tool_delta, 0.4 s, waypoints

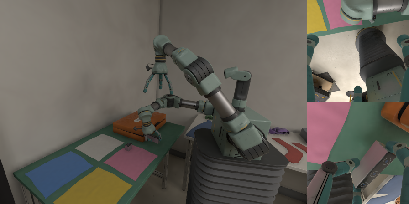R 3 545 889, 20 94 26, 54 -33 77, 72, tips 0 -4 144, 56 31 148, -56 30 149. L 38 157 779, 0 100 0, 16 0 99, 142, tips 0 82 147, 71 -41 147, -71 -41 147. Base. Camera 622, 1 28 96, 100 -4 0

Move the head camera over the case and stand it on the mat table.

R497482536499501498485t500500500i493498501m507498501 L499500500500500500500 B500500500
